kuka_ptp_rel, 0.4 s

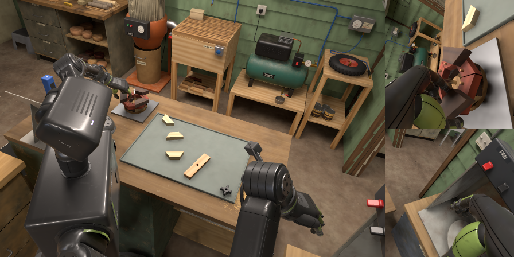R joints 114 46 -74 100 -98 98 -128, 489 -198 430, 0 0 -100, 100 0 0, 96, tips 15 -12 123, 21 106 124, 4 106 125, -13 107 122, -28 104 102. L joints 56 116 -116 62 17 41 55, 98 799 91, 5 33 -94, -100 4 -4, 30, tips 15 -16 124, 15 -78 126, 7 -44 71, -10 -40 62, -21 -40 56. Torso joints 472. Base. Camera 185 -458 991, 18 72 -67, 98 -19 7

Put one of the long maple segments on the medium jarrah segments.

L: PTP_REL {A1 -1.04, A2 0.66, A3 1.10, A4 0.44, A5 -0.29, A6 0.28, A7 0.45}
L: GRIP(29.3)
L: SET_index({index_x 0.0, index_y 1.2, index_z 0.0})
L: SET_middle({middle_x 0.0, middle_y 0.4, middle_z 1.2})
L: SET_ring({ring_x 0.1, ring_y 0.2, ring_z 2.7})
L: SET_little({little_x -0.4, little_y 0.1, little_z 1.5})
